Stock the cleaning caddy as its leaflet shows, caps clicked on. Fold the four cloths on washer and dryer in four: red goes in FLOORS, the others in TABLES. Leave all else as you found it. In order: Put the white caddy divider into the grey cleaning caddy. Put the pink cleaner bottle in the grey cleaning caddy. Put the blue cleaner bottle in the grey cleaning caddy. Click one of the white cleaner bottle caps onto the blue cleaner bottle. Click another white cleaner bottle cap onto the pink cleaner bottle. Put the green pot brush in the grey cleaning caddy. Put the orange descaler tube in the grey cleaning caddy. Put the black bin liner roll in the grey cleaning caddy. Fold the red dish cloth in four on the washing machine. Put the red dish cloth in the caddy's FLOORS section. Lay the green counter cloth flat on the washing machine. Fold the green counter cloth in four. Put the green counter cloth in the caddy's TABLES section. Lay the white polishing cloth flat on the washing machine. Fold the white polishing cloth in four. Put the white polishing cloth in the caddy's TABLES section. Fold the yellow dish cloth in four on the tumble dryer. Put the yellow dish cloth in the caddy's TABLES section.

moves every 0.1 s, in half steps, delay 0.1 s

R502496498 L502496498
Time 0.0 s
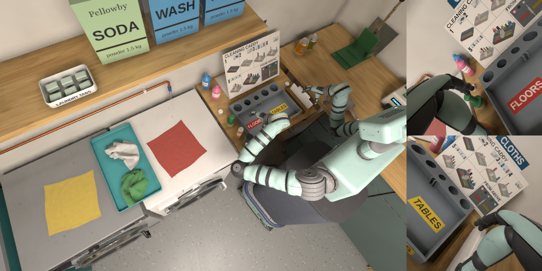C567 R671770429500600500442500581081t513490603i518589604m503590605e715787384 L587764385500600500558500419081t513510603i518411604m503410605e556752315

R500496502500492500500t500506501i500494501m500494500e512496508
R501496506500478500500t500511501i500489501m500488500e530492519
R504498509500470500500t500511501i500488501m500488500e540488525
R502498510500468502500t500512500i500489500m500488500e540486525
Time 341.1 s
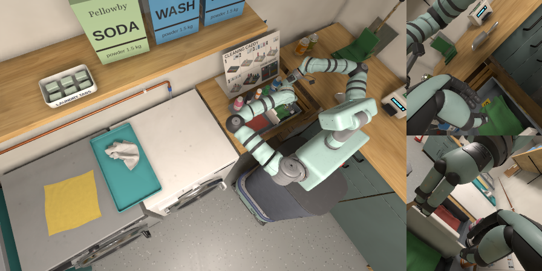C567 R623762432487599494409486460018t513524604i518555605m504554605e721730446 L630763408500600500417500444019t513476605i518445605m503445605e547730362

B501535500
B501540500
B500545501
B500551501
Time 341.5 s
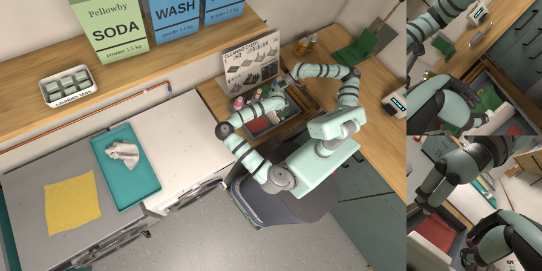C567 R610762422487599495409486460018t513524604i518555605m504554605e709730437 L617763399500600500417500444019t513476605i518445605m503445605e535730353

B500555500
B501559500
B501562501
L500498498 B500566501
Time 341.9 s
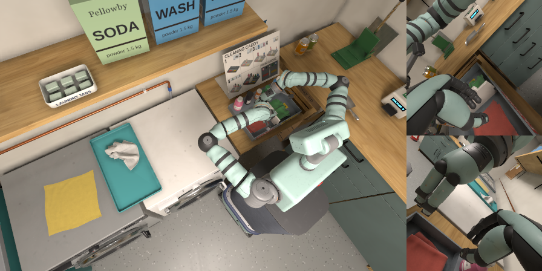C567 R589762407487599495410486460018t513524604i518555605m504554605e689730423 L596763384500600500417500444019t513476605i518445605m503445605e516730339

B500568500
B501570500
B501570501
B501571501
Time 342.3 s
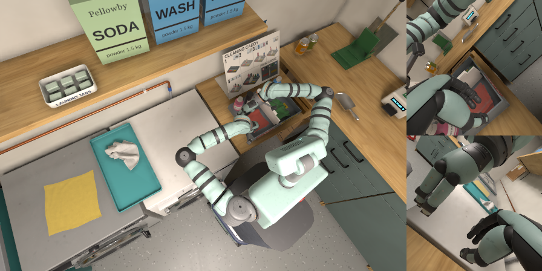C567 R564762389487599495410486460018t513524604i518555605m504554605e665730405 L571763366500600500417500444019t513476605i518445605m503445605e491730321

B501572500
B500571500
B500569501
B501567501
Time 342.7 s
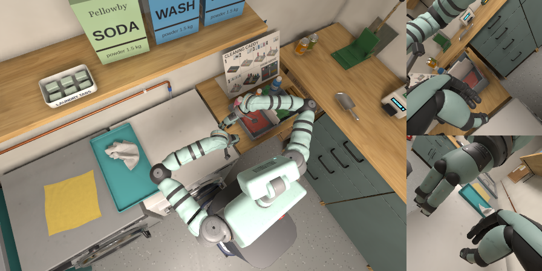C567 R538762371488599495410487459018t513524604i518555605m504554605e639730387 L545763348500600500417500444019t513476605i518445605m503445605e466730303

B501565500
B500562500
B500559500
B501554501
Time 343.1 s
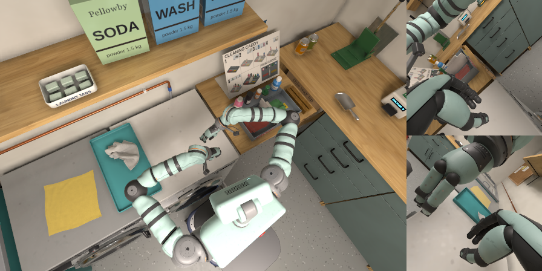C567 R515762354488599495410487459018t513524604i518555605m504554605e616730370 L522763331500600500417500444019t513476605i518445605m503445605e442730286

B501550501
B500545500
B500539500
B500533500
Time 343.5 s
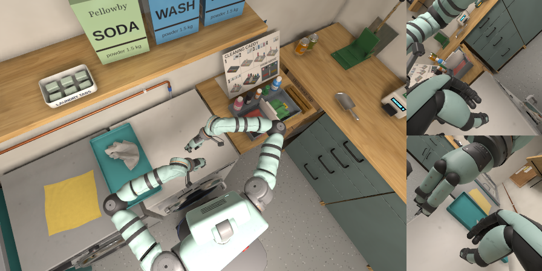C567 R497762341488599495410487459018t513524604i518555605m504554605e597730357 L504763318500600500417500444019t513476605i518445605m503445605e424730272

B500528500
B500522500
B501515500
B501508500
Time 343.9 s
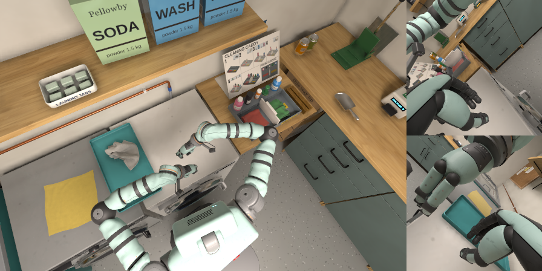C567 R488762334488599495410487459018t513524604i518555605m504554605e587730349 L495763311500600500418500443019t513476605i518445605m503445605e414730265

hold
hold
hold
hold
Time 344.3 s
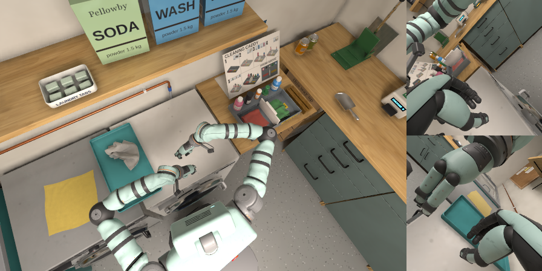C567 R488762334487599495410486459018t513524604i518555605m504554605e585730348 L495763311500600500418500443019t513476605i518445605m503445605e412730264

hold
hold
hold
hold
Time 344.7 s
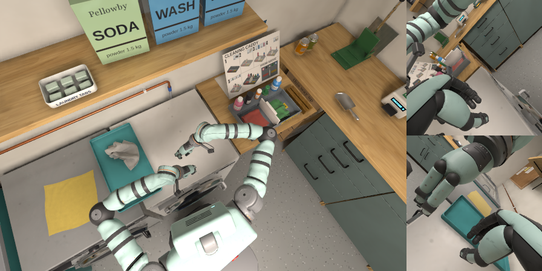C567 R487762334488599495410486459018t513524604i518555605m504554605e585730348 L495763311500600500418500443019t513476605i518445605m503445605e412730264

Rt500498500i500501500m500502500 L465496487500496500500t500501500i500499500m500499500
R495498497500502500500t500495500i500505500m500505500 L428494475500492500500t500505500i500495500m500495500
R466502490502514498500 L413492470500490500500
R437506490501526496500 L413492470500488500500
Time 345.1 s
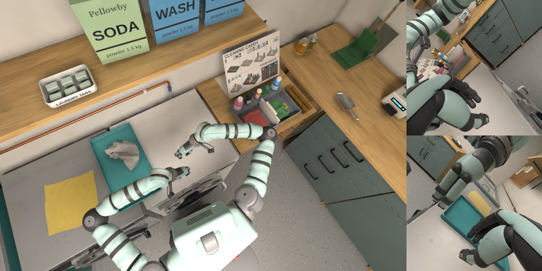C567 R486762334488599495409486461023t513521604i518557605m504557605e585730348 L485762308500600500420500440023t513478605i518443605m503443605e406730258

R427510490501530496500 L413494472500488500500
R427510490501532496500 L415494474500490500500
R429510489502532498500 L417494473498490500500
R429510491502532498500 L417494473498490502500
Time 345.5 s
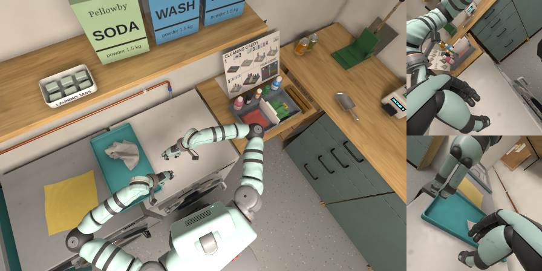C567 R470765333491600498402490483028t513519604i518560606m504559605e571730352 L466762302501600500425501434028t513481605i518440605m503440605e395730241

R427510492502534498500 L419494473500490502500
R427512490502534498500 L417494473500490500500
R431520491502532498500 L417494473500490500500
R434528495502530498500 L418494475498490500500
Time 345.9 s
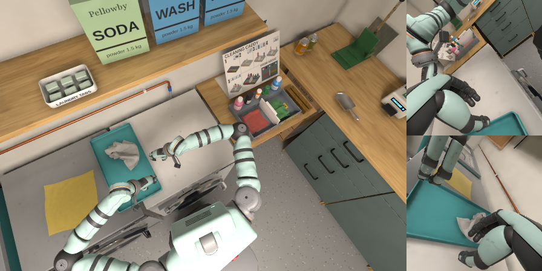C567 R455768331493600500401493507028t513519604i518560606m504559605e553730353 L447761297500600501431501428028t513481605i518440605m503440605e389730224

R436532496502528498500 L420496485498488502500
R438534496500528500500 L424500497500488502500
R438534496500530500500 L425502502500488500500
R438532498500530500500 L425500502500488500500
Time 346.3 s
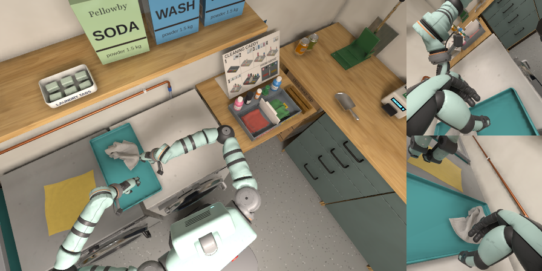C567 R440776330495600501404495529028t513519604i518560606m504559605e537733350 L429761294500600500437500422028t513481605i518440605m503440605e388729211

R438534496500530500500 L423500501500488502500
R438534496502530500500 L423500501500488502500
R438532496502530498500 L425500502500488502500
R438532496500528498500 L427502502500488502500
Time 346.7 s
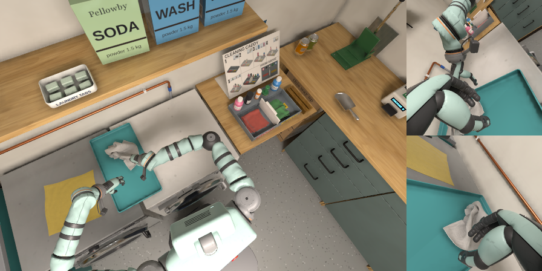C567 R426784330497600501413497549028t513519604i518560606m504559605e520736344 L411762295501600500444501417028t513481605i518440605m503440605e388729206

R438534498500528500500 L425502500500488500500
R442532497500528500500 L425500502500486500500
R467518498500518500500 L425500502498486502500
R492504500502506502500 L433500501498488502500
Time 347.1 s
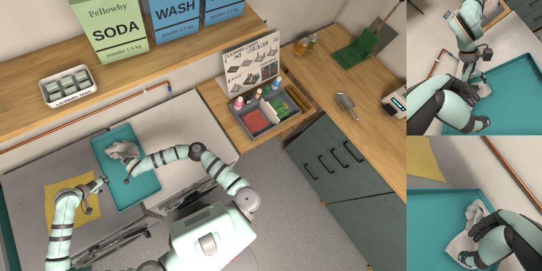C567 R412791329499600501425499566028t513519604i518560606m504559605e505740332 L394763296501600500453501412028t513481605i518440605m503440605e388730204

L462498501
hold
hold
L504496499
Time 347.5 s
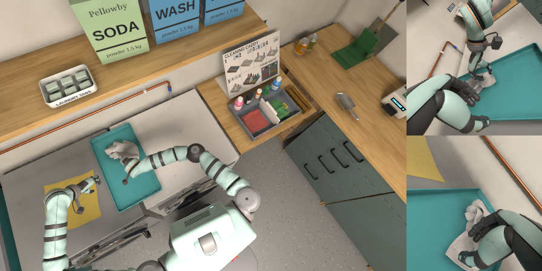C567 R412792329498600502425497567028t513519604i518560606m504559605e503740330 L386763296500600500456500410028t513481605i518440605m503440605e388731206

hold
hold
L504496501
R506496501 L507496503
hold
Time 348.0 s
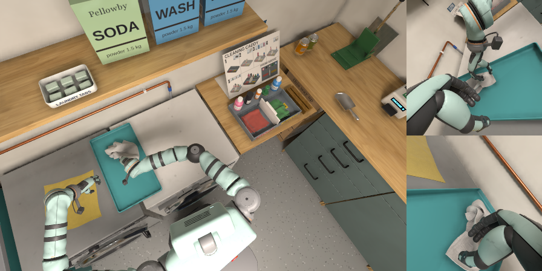C567 R412792329498600502425497567028t513519604i518560606m504559605e503741330 L386763296500600500456500410028t513481605i518440605m503440605e388731206

hold
hold
R502508502500498500500
R501520506500498502500
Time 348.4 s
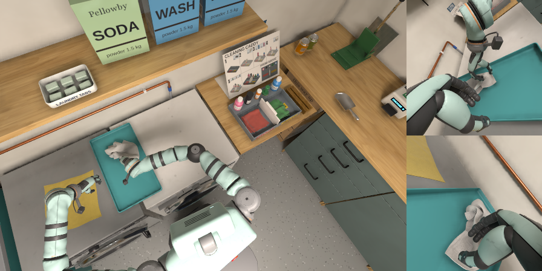C567 R412792329498600502425497567028t513519604i518560606m504559605e504741330 L386763296500600500456500410028t513481605i518440605m503440605e388731206

R502524508500498502500
R502522508502496502500
R502522508
R502522508500498502500
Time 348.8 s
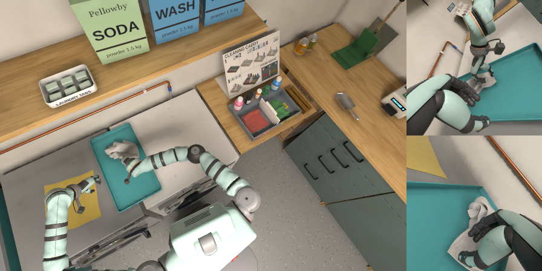C567 R412797331498600503424496565028t513519604i518560606m504559605e504744330 L386763296500600500456500410028t513481605i518440605m503440605e388731206

R503518504
R502512502
R502510500
R504508499
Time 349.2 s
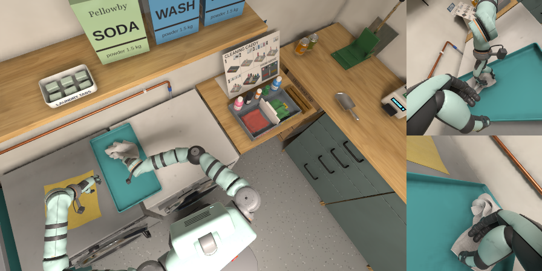C567 R411802332497600503423496564028t513519604i518560606m504559605e504747329 L386763296500600500456500410028t513481605i518440605m503440605e388731206

R504506499
R504506499
R504504497
R504502497
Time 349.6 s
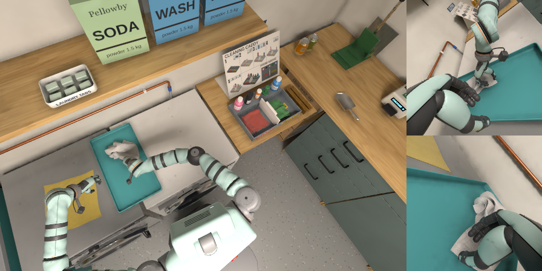C567 R411804332497600503423496564028t513519604i518560606m504559605e504748329 L386763296500600500456500410028t513481605i518440605m503440605e388731206

R504502499t500499500
L502496500
R502502500
hold
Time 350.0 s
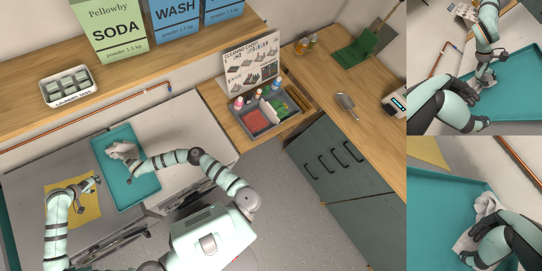C567 R412804332497600503423496564027t513520604i518560606m504559605e504748329 L386763296500600500456500410028t513481605i518440605m503440605e388731206

Rt500501501i500497500m500498500
Rt500503501i500494500m500495500
Rt500504500
Rt500505500i500494500m500495500
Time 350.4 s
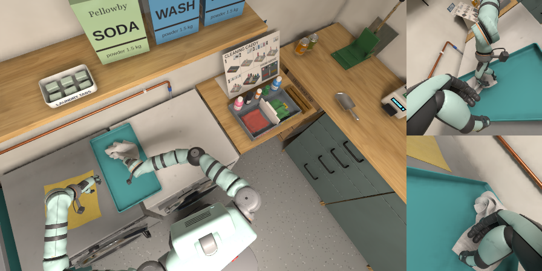C567 R411804332497600503423496564023t512521605i518556606m504556605e504748329 L386763296500600500456500410028t513481605i518440605m503440605e388731206

Rt501506500i500494500m500495500
Ri500494500m500495500
Rt501505500i500494500m500495500
Rt500506500i500494500m500495500
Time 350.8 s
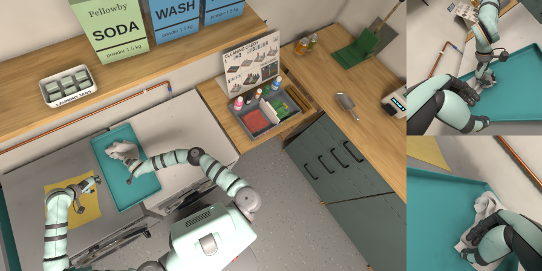C567 R411804332497600502423496564013t512525605i518549606m504551605e504748329 L386763296500600500456500410028t513481605i518440605m503440605e388731206

Rt500506500i500493500m500495500
Rt500506500i500493499m500495500
Rt500507500i500493498m500495500
Rt501507499i500494498m500495500
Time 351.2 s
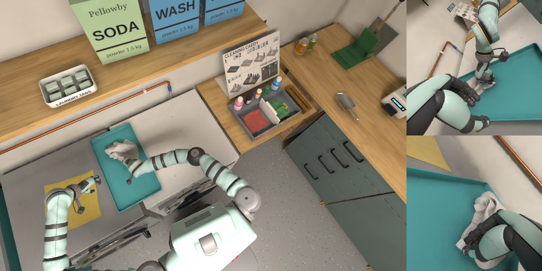C567 R411804332497600503423496564002t512530605i518543606m504545605e504748329 L386763296500600500456500410028t513481605i518440605m503440605e388731206

Rt501508500m500495500
Rt501505499i499499500m500498500
Rt501510497i498495498m500497498
Rt501515495i498491497m500495497
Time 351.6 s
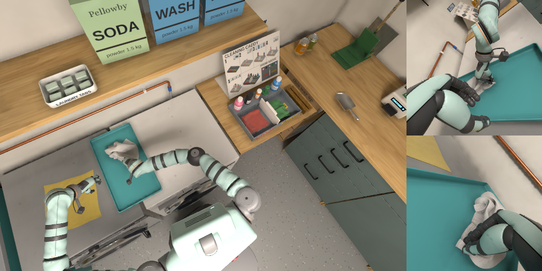C567 R411804332497600503423496564000t512532606i519543606m504542606e504748329 L386763296500600500456500410028t513481605i518440605m503440605e388731206

Ri499491496
Rt502516495
hold
Ri498492497
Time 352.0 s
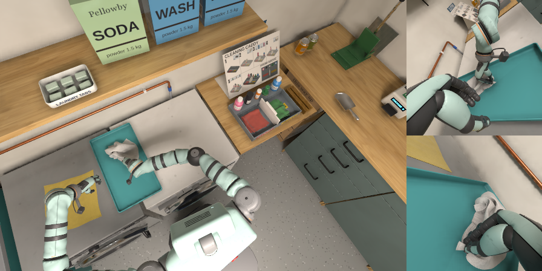C567 R411804332497600503423496564000t511534605i519541605m503539605e504748329 L386763296500600500456500410028t513481605i518440605m503440605e388731206

hold
hold
hold
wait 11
R504496501500496500500
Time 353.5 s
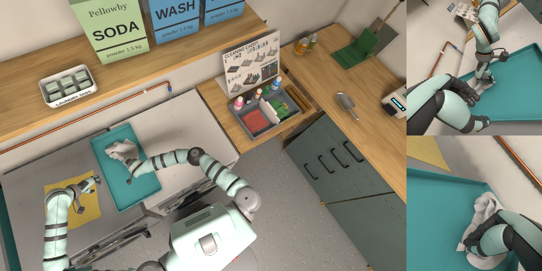C567 R411804332497600503423496564000t510535605i518540605m503540605e504748329 L386763296500600500456500410028t513481605i518440605m503440605e388731206

R506488501500494500500
R506482501500494500500
R506478501500494500500 L504496499
R506478499500494500500
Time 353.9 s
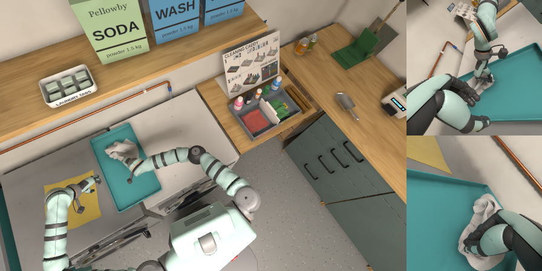C567 R412802332497600502421496561000t510535605i518540605m503540605e505747330 L386763296500600500456500410028t513481605i518440605m503440605e388731206

R506478499500492500500
R515478501500482500500e516486517
R525478503500472500500e528486529
R529478504500468500500
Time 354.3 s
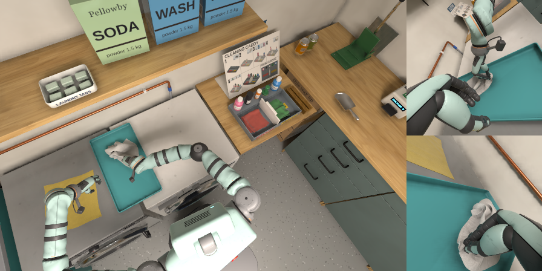C567 R414798332497600503415496552000t510535605i518540605m503540605e507745333 L386763296500600500456500410028t513481605i518440605m503440605e388731206

R530478506500466500500
R527478505500466500500
R529480504500466500500
R529480504498466500500
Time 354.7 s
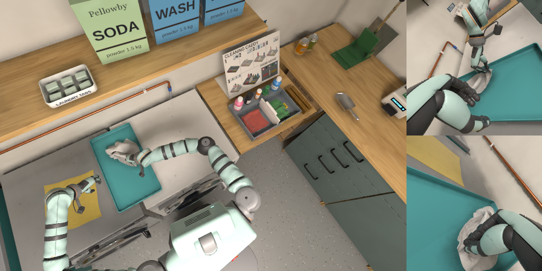C567 R419794334496600502404496528000t510535605i518540605m503540605e515743340 L386763296500600500456500410028t513481605i518440605m503440605e388731206

R527480505498468500500
R527480505500468500500
R529480504500466500500
R534484506500468500500
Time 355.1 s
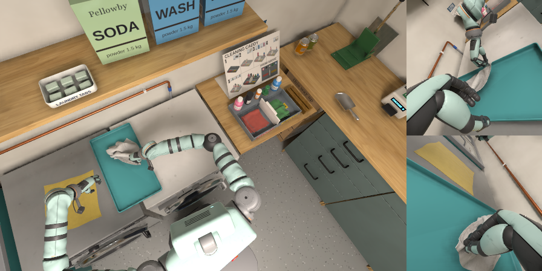C567 R425790335495600501400495503000t510535605i518540605m503540605e523742344 L386763296500600500456500410028t513481605i518440605m503440605e388731206

R540488506500470500500
R542492506500470498500
R540492506500470498500
R540492504500468500500
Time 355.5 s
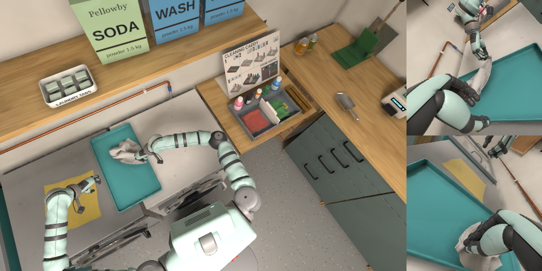C567 R433788336496600500402496480000t510536605i518539604m503540605e530743347 L386763296500600500456500410028t513481605i518440605m503440605e388731206

R540492504498468500500
R540492504498470500500
R540492506500470500500
R540492506500470500500
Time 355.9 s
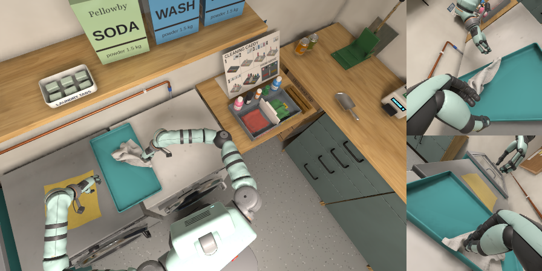C567 R441787337495600498410495457000t511537604i517538604m503541605e536745349 L386763296500600500456500410028t513481605i518440605m503440605e388731206

R540492506500470498500
R540492506500470498500t502500500i500504501m500501500
R536492505500472500500t503500500
R523496504500484500500
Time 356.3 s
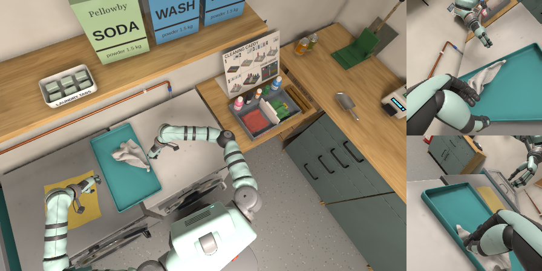C567 R449785339496600497422495438000t510536605i517539604m503542606e540746350 L386763296500600500456500410028t513481605i518440605m503440605e388731206

R508496500t503503499i500502500m501499499
Rt503503500
Rt503502499i501503501
Rm500499500
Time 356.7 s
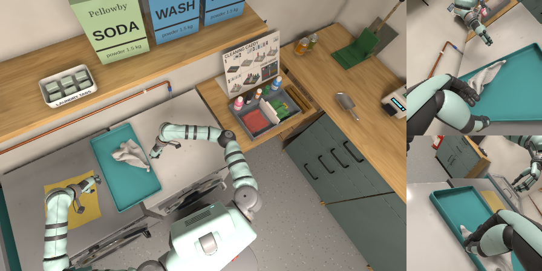C567 R451785339496600497425495434000t510535605i517538604m504543605e541746350 L386763296500600500456500410028t513481605i518440605m503440605e388731206

Rt502502499
hold
hold
hold
Ri501503500
hold
Rt501501499i501503501
Ri501504501
hold
Rt501503499i501503500
Rm500498499
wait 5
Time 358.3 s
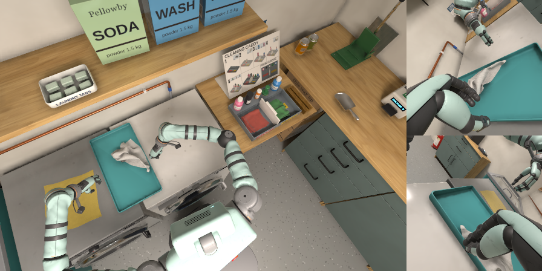C567 R451785339496600497425495434000t510536604i519539604m503542605e541746350 L386763296500600500456500410028t513481605i518440605m503440605e388731206

hold
Rm500499499
Rt500502499
Ri501504501
hold
Rt501503499i502503501
R499500496500508500500t500499500i502506502m500502501
R493502493500520500500t500488501i503515503m500510501
R488504492500528500500t500479501i502524502m499518501e502490502
R486504492500530500500t501479500i501519500m500515500e500488502
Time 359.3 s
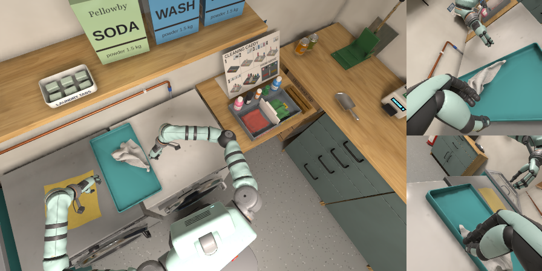C567 R450786339496600497420496440000t510533604i520543606m503545606e541746350 L386763296500600500456500410028t513481605i518440605m503440605e388731206

R488502492500530500500t501486500i500515499m500513500e498492500
R488502492500530500500t501494499i499508498m501507499e498494500
R486502492500532500500t501499500i498504499e496494501
R486504491502532500500i498501499
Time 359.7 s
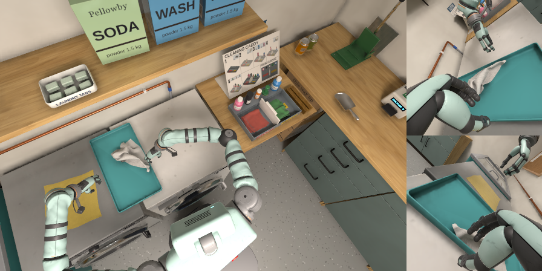C567 R447787337497600498408496460037t511514604i521564606m503562606e542743351 L386763296500600500456500410028t513481605i518440605m503440605e388731206

R488502490502530500500i498500500
R488502490500530500500
R488504492500530502500i499499500
R488502492500530502500t501501500
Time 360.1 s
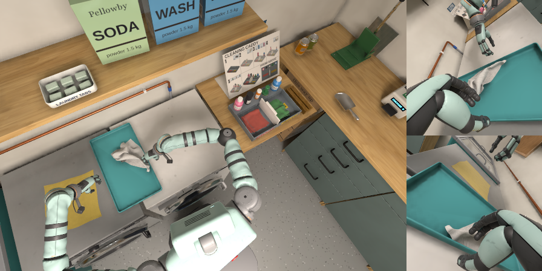C567 R443789335497600499402497483038t511514604i519565606m504564605e540741351 L386763296500600500456500410028t513481605i518440605m503440605e388731206

R488502492500530500500
R486504491500530500500
R486504491500530500500
R488502492500530500500
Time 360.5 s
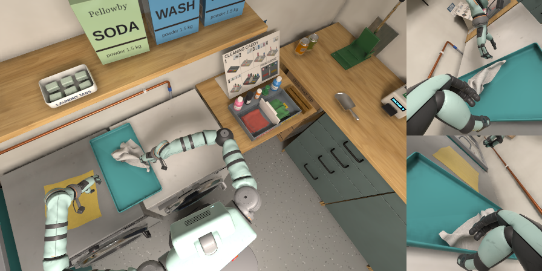C567 R440790334497600500400497506037t512515604i518564605m504564605e536741350 L386763296500600500456500410028t513481605i518440605m503440605e388731206

R488502492500530500500
R488504492500530500500
R486508492500528500500
R486510492500524500500
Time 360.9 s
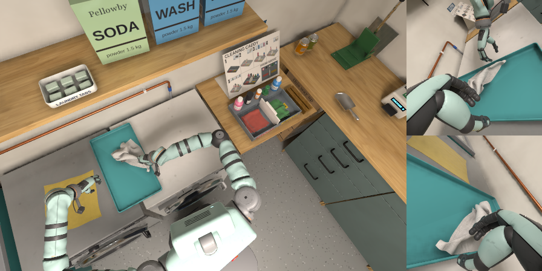C567 R436791332497600501404497528037t512515604i518564605m504564605e531741348 L386763296500600500456500410028t513481605i518440605m503440605e388731206

R486512492500524500500
R486512492500524500500
R487514494500522500500
R487514494500520500500
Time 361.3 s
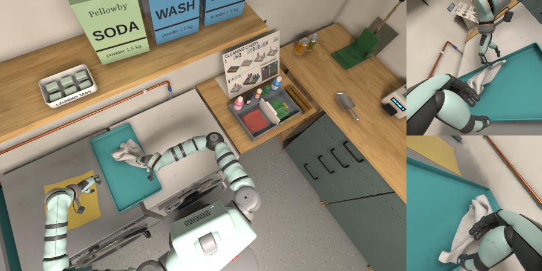C567 R433795331498600501411498546037t512515604i518564605m504564605e525743345 L386763296500600500456500410028t513481605i518440605m503440605e388731206

R491508496500516500500
hold
hold
R504508499
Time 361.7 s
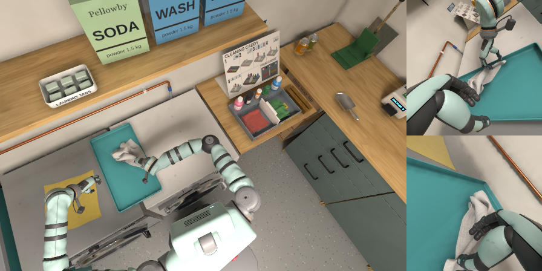C567 R430797330498600501417498556037t512515604i518564605m504564605e520744343 L386763296500600500456500410028t513481605i518440605m503440605e388731206

R502520500
R502522500502500502500
R502522500
R502516502
